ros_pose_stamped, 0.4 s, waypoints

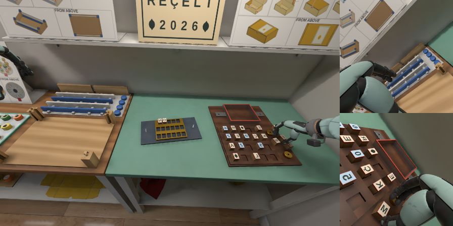R 475 -521 54, 0 0 -100, 100 10 0, 30, tips 12 18 105, 20 61 106, 5 60 106. L 523 302 328, 0 1 -100, -100 0 0, 81, tips 13 10 103, 18 -89 104, 3 -90 105. Base. Camera 207 -12 509, 70 -11 -70, -13 -99 3
right_pose: {position: {x: 0.4750, y: -0.5211, z: 0.0535}, orientation: {x: -0.671, y: -0.741, z: 0.001, w: 0.001}}
right_gripper: {position: 0.0298}
right_thumb: {thumb_x: 0.0121, thumb_y: 0.0180, thumb_z: 0.1049}
right_index: {index_x: 0.0202, index_y: 0.0607, index_z: 0.1056}
right_middle: {middle_x: 0.0055, middle_y: 0.0601, middle_z: 0.1055}
left_pose: {position: {x: 0.5235, y: 0.3025, z: 0.3283}, orientation: {x: -0.708, y: 0.706, z: 0.003, w: 0.001}}
left_gripper: {position: 0.0806}
left_thumb: {thumb_x: 0.0127, thumb_y: 0.0103, thumb_z: 0.1033}
left_index: {index_x: 0.0178, index_y: -0.0890, index_z: 0.1043}
left_middle: {middle_x: 0.0034, middle_y: -0.0895, middle_z: 0.1052}
base: {forward: 0.0000, left: 0.0000, turn_left: 0.000}

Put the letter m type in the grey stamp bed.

right_pose: {position: {x: 0.4761, y: -0.5201, z: 0.0307}, orientation: {x: -0.669, y: -0.743, z: 0.001, w: -0.002}}
right_gripper: {position: 0.0301}
right_index: {index_x: 0.0202, index_y: 0.0608, index_z: 0.1056}
left_pose: {position: {x: 0.5233, y: 0.3024, z: 0.3285}, orientation: {x: -0.708, y: 0.706, z: 0.003, w: 0.001}}
